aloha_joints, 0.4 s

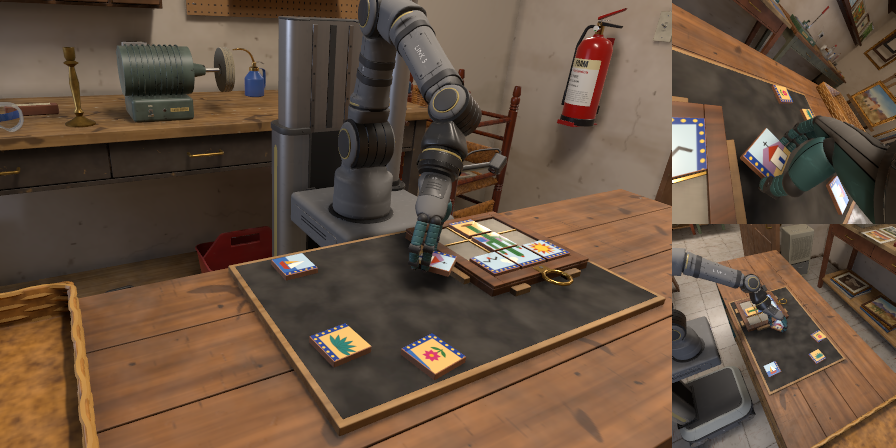R joints 7 1 -4 119 -41 39 71, 451 -138 49, -1 -1 -100, 60 -80 0, 48, tips 13 10 105, 18 70 105, 4 70 105. Torso joints 422. Base. Camera 927 -573 372, -79 46 -41, 49 87 5
[0.114, 0.021, -0.070, 2.078, -0.724, 0.678, 1.236, 0.59, 0.013, 0.010, 0.105, 0.018, 0.070, 0.105, 0.004, 0.070, 0.105, 0.422, 0.000, 0.000, 0.000]

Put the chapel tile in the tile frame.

[-0.084, 0.114, 0.104, 1.891, -0.738, 1.246, 1.662, 0.41, 0.014, 0.021, 0.104, 0.018, 0.063, 0.104, 0.004, 0.066, 0.104, 0.422, 0.000, 0.000, 0.000]
